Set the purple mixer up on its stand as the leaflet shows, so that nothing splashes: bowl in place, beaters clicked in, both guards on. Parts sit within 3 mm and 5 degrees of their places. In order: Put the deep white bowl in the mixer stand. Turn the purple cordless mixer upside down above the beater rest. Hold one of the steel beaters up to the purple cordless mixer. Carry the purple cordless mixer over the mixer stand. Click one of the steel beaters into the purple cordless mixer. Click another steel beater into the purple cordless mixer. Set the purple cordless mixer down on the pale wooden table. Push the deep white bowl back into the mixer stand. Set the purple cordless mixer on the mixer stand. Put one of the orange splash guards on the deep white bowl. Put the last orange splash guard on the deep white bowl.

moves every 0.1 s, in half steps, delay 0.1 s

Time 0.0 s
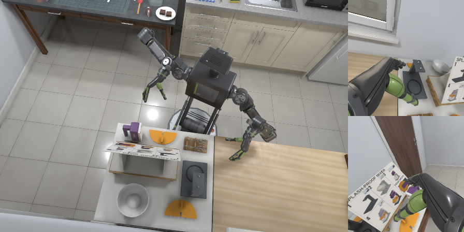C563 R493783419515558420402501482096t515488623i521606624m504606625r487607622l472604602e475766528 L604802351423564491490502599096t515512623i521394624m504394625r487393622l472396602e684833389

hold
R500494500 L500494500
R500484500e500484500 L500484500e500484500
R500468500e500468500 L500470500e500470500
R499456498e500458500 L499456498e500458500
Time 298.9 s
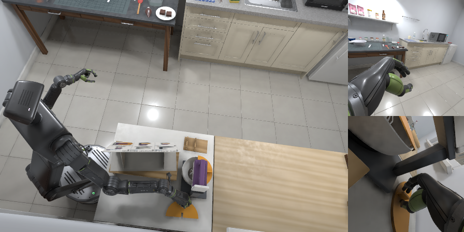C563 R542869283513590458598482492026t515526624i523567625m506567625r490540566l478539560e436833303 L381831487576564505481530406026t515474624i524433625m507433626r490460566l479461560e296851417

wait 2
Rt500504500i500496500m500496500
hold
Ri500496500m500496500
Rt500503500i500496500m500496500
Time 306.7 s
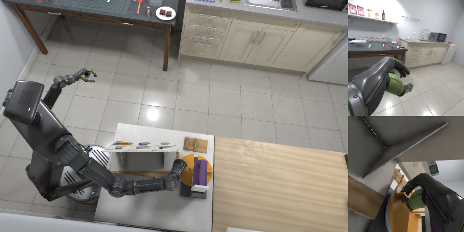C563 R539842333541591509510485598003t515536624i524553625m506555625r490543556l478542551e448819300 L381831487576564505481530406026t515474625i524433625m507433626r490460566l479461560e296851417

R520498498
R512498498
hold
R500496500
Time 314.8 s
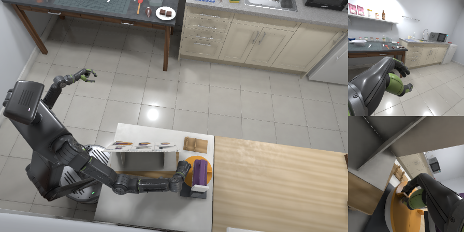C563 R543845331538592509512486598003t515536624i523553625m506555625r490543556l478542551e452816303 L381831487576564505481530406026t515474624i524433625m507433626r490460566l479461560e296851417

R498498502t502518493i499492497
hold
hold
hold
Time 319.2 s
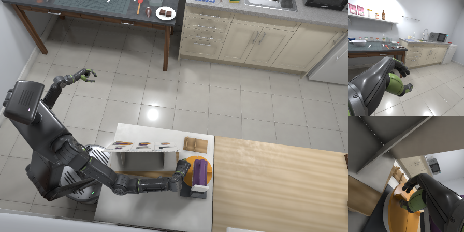C563 R541841332538592509511486598026t515526624i523567625m506567625r490540566l478539560e451816300 L381831487576564505481530406026t515474624i524433625m507433626r490460566l479461560e296851417

R460470483502514502500
R455476471502522502500
R455480461502528502500
R459482453500532504500
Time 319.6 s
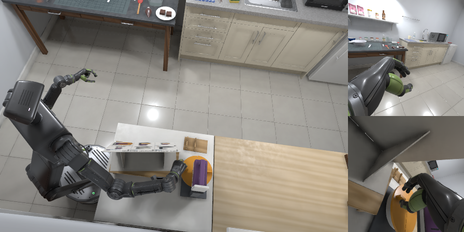C563 R532835327539592506523484596026t515526624i523567625m506567625r490540566l478539560e442822294 L381831487576564505481530406026t515474624i524433625m507433626r490460566l479461560e296851417

R461482453500534504500
R461484453500534504500
R459484453500534502500
R459484453500534502500
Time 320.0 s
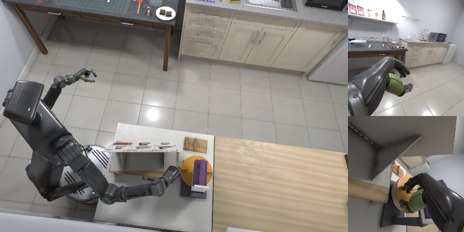C563 R524832316537593497547485587026t515526624i523567625m506567625r490540566l478539560e432827290 L381831487576564505481530406026t515474624i524433625m507433626r490460566l479461560e296851417

R461484453500534502500
R461484453500534502500
R459484453498534500500e468520501
R461484453496532498500
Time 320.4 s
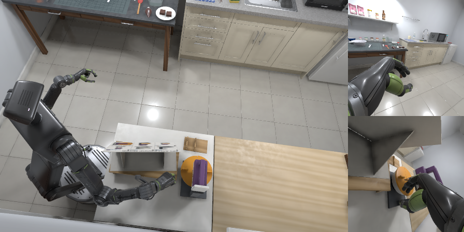C563 R515829305534593488567484572026t515526624i523567625m506567625r490540566l478539560e425831289 L381831487576564505481530406026t515474625i524433625m507433626r490460566l479461560e296851417

R463486457496528498500
R467486463494524498500
R476490474494518500500
R486492484496512500500
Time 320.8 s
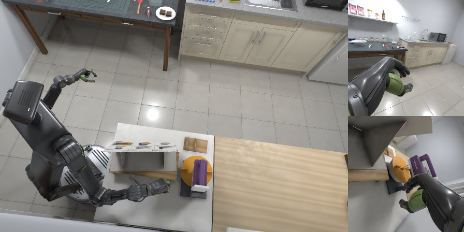C563 R508826295533592478580485558026t515526624i523567625m506567625r490540566l478539560e419834288 L381831487576564505481530406026t515474624i524433625m507433626r490460566l479461560e296851417

R492496494498506500500
hold
hold
R500498502
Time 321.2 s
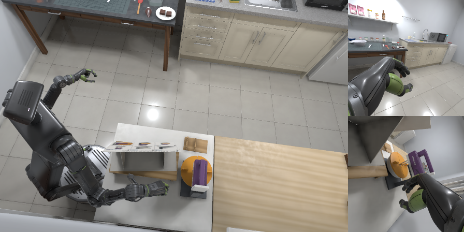C563 R507825294532592476582486555026t515526624i523567625m506567625r490540566l478539560e419834288 L381831487576564505481530406026t515474625i524433625m507433626r490460566l479461560e296851417

hold
hold
hold
hold
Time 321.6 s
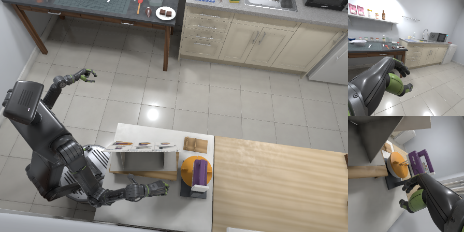C563 R507825294532592476582486555026t515526624i523567625m506567625r490540566l478539560e419834288 L381831487576564505481530406026t515474625i524433625m507433626r490460566l479461560e296851417

hold
hold
hold
hold
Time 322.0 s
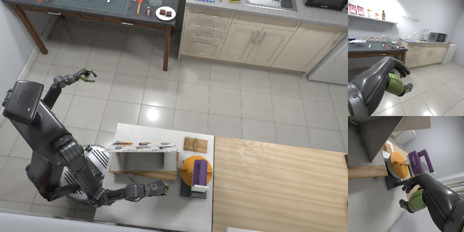C563 R507825294532592476582486555026t515526624i523567625m506567625r490540566l478539560e419834288 L381831487576564505481530406026t515474624i524433625m507433626r490460566l479461560e296851417

done
